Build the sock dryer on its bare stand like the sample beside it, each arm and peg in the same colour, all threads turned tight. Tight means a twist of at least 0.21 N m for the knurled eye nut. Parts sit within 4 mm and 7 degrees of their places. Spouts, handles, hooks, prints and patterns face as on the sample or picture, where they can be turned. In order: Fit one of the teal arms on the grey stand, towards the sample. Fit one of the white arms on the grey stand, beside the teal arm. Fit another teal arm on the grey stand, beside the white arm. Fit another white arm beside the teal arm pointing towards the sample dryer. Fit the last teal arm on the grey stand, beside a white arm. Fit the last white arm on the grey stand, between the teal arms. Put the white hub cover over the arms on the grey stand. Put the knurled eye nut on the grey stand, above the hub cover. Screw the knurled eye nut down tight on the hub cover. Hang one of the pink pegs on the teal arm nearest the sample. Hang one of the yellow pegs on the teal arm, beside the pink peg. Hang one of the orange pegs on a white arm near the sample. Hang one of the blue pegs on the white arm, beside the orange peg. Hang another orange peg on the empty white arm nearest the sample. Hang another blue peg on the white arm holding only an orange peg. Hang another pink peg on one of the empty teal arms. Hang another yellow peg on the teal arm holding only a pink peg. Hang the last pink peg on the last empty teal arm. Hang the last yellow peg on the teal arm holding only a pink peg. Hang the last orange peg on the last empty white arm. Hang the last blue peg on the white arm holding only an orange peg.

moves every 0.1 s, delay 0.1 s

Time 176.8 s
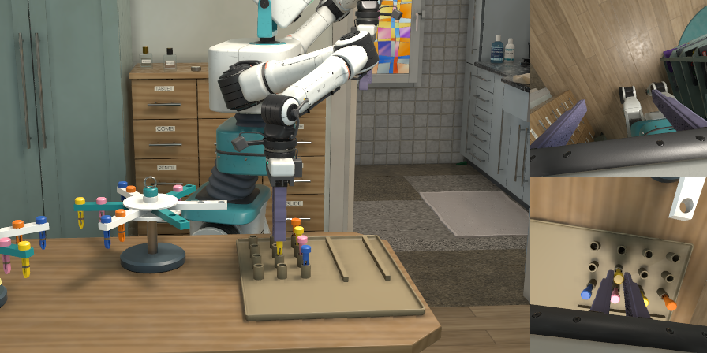C515 R505638648500600500493500600019e550549705 L572586829500600500480500402128e556533901

R492464507500495500500
R481463517500488500500
R469465527501480500500
R462470533501475500500e485467510
R458475536501473501500e481466510
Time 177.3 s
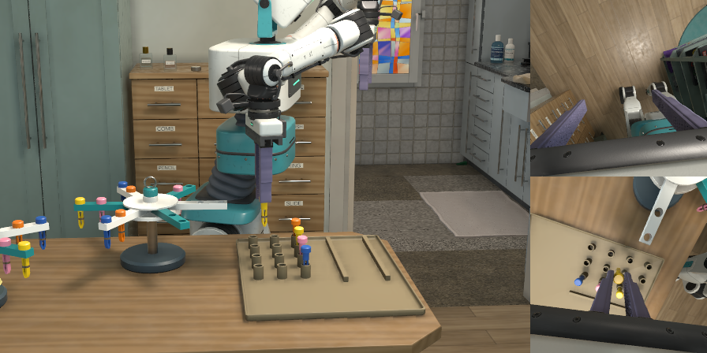C515 R495619657500600499471501596019e547538710 L572586829500600500480500402128e556533901

R456479538501472501500
R455481539501472501500
R455484540501472501500
R455486540501472501500
R457489538501475501500
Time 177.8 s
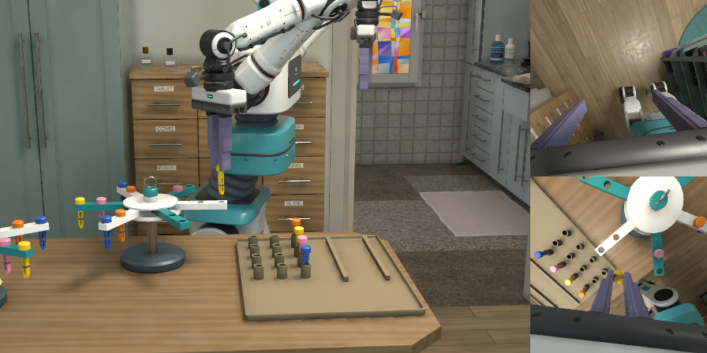C515 R472608678501600499427501569019e534519715 L572586829500600500480500402128e556533901

R460492534501480501500e467474510
R469496526501488502500e475482507
R480499517501494502500e486491502
R490500508e494497499
Re499500499
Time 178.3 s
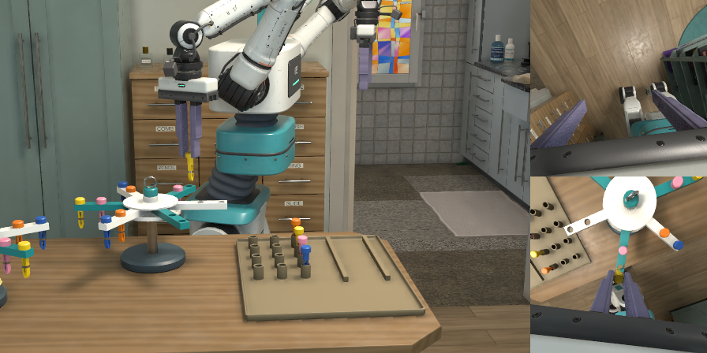C515 R456606692500600500412500548019e519507719 L572586829500600500480500402128e556533901

hold
hold
R499504500
R499509500
R500514500499499500500
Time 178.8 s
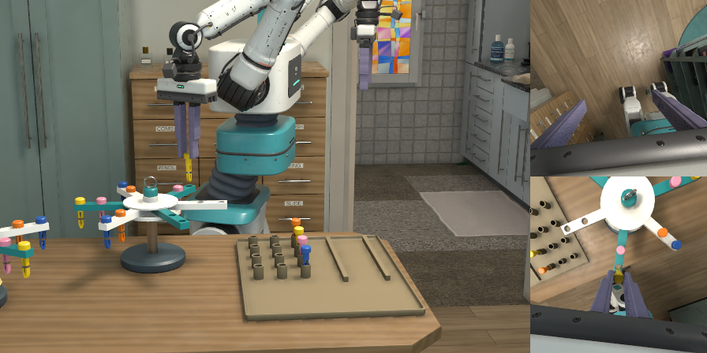C515 R455607692500600500412500548019e518507718 L572586829500600500480500402128e556533901

R500517500
R500520501
R500523500
R500522500
R500518500
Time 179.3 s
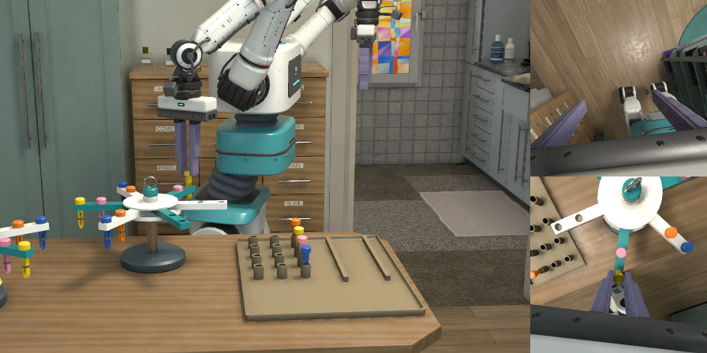C515 R455617692500600500412500547019e513506714 L572586829500600500480500402128e556533901

R500512499500500499500
R499507499501500499514
R499503499
hold
hold
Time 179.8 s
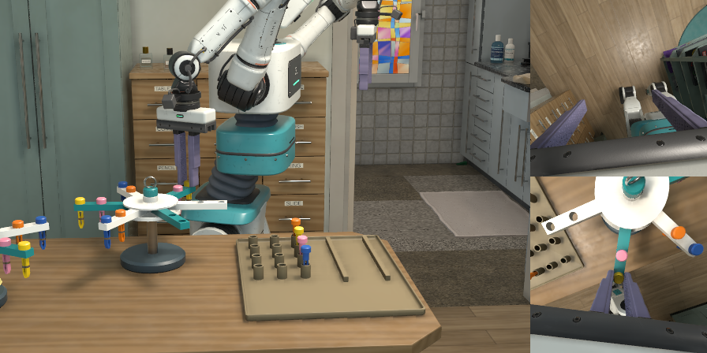C515 R455622692501600501412500547019e508505710 L572586829500600500480500402128e556533901

hold
hold
hold
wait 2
R502493501499500501500
R504485500499501501500
